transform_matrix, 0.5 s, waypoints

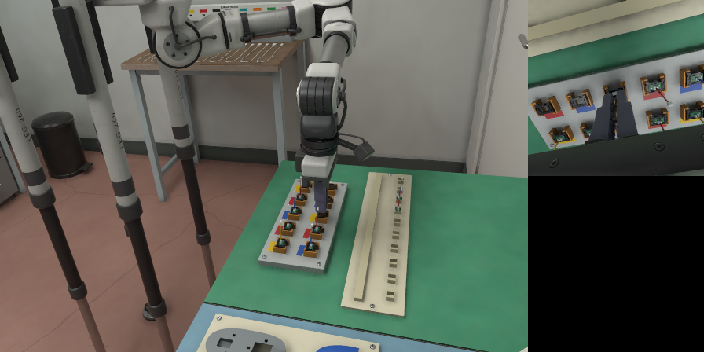R 605 -202 847, 0 0 -100, 0 -100 0, 5. Base. Camera 752 -934 1346, -29 82 -50, 95 29 -8
matrix: 1.000 0.000 0.002 0.605 0.000 -1.000 0.004 -0.202 0.002 -0.004 -1.000 0.847; gripper: 0.005
base: 0.000 0.000 0.000

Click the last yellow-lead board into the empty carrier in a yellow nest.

matrix: 1.000 0.000 0.003 0.606 0.000 -1.000 -0.002 -0.202 0.003 0.002 -1.000 0.831; gripper: 0.000
base: -0.001 0.000 0.000
